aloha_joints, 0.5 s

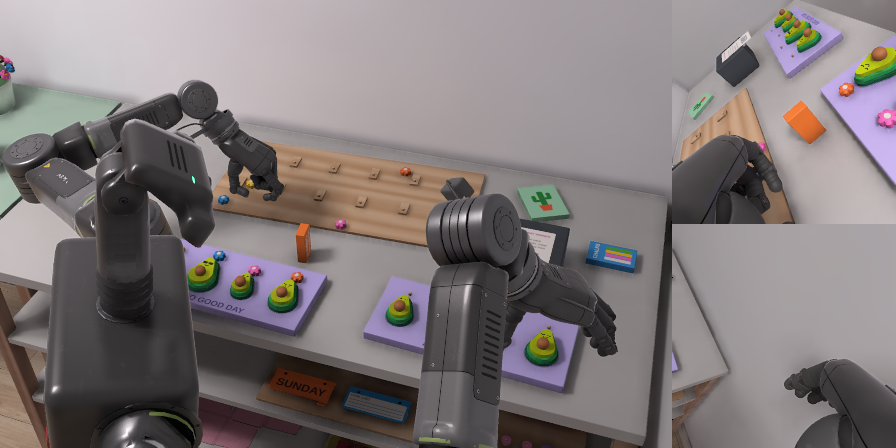R joints 122 40 -69 97 -100 103 -126, 518 -176 328, 0 0 -100, 100 0 0, 96, tips 15 -12 123, 21 106 124, 4 106 125, -13 107 122, -28 104 102. L joints 110 125 -91 115 113 -72 -43, 259 508 75, 0 -1 -100, -85 52 0, 16, tips 17 -25 106, 17 -69 108, 6 -43 74, -10 -40 66, -21 -39 59. Torso joints 181. Base. Camera 173 -760 1034, 14 76 -63, 98 -21 -3
[1.920, 2.184, -1.582, 2.008, 1.972, -1.259, -0.754, 0.17, 0.017, -0.025, 0.106, 0.017, -0.069, 0.108, 0.006, -0.043, 0.074, -0.010, -0.040, 0.066, -0.021, -0.039, 0.059, 2.123, 0.694, -1.197, 1.686, -1.748, 1.795, -2.207, 1.00, 0.015, -0.012, 0.123, 0.021, 0.106, 0.124, 0.004, 0.106, 0.125, -0.013, 0.107, 0.122, -0.028, 0.104, 0.102, 0.181, 0.000, 0.000, 0.000]

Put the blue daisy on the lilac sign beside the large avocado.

[1.947, 2.256, -1.617, 1.715, 2.009, -1.375, -1.049, 0.17, 0.017, -0.025, 0.107, 0.018, -0.069, 0.107, 0.006, -0.043, 0.074, -0.010, -0.040, 0.066, -0.021, -0.039, 0.059, 2.119, 0.696, -1.199, 1.688, -1.749, 1.792, -2.207, 1.00, 0.015, -0.012, 0.123, 0.021, 0.106, 0.124, 0.004, 0.106, 0.125, -0.013, 0.107, 0.122, -0.028, 0.104, 0.102, 0.182, 0.000, 0.000, 0.000]
